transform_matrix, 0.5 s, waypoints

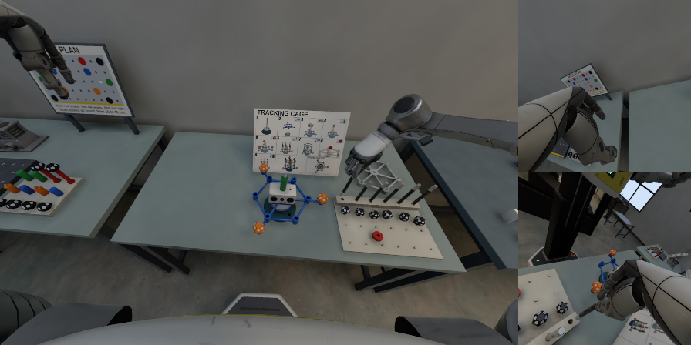R 556 -332 987, 1 0 -100, -45 89 -1, 3, tips 17 43 134, 25 61 134, 7 63 133, -11 43 72. L 502 417 1312, 0 0 -100, -87 -49 0, 35, tips 13 -16 134, 16 -87 136, 7 -47 80, -11 -43 71. Base. Camera 131 2 1482, 64 2 -77, 3 -100 0
right matrix: -0.892 -0.453 0.009 0.556 -0.453 0.892 -0.005 -0.332 -0.006 -0.008 -1.000 0.987; gripper: 0.003; thumb: 0.017 0.043 0.134; index: 0.025 0.061 0.134; middle: 0.007 0.063 0.133; ring: -0.011 0.043 0.072
left matrix: 0.493 -0.870 0.002 0.502 -0.870 -0.493 0.002 0.417 -0.001 -0.003 -1.000 1.312; gripper: 0.035; thumb: 0.013 -0.016 0.134; index: 0.016 -0.087 0.136; middle: 0.007 -0.047 0.080; ring: -0.011 -0.043 0.071
base: 0.000 0.000 0.000

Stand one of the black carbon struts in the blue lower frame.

right matrix: -0.891 -0.453 0.005 0.579 -0.453 0.891 -0.004 -0.158 -0.003 -0.006 -1.000 1.053; gripper: 0.000; thumb: 0.019 0.053 0.131; index: 0.024 0.058 0.133; middle: 0.007 0.060 0.131; ring: -0.011 0.043 0.071
left matrix: 0.493 -0.870 0.001 0.503 -0.870 -0.493 0.000 0.418 0.000 -0.001 -1.000 1.312; gripper: 0.034; thumb: 0.013 -0.015 0.134; ring: -0.011 -0.044 0.071
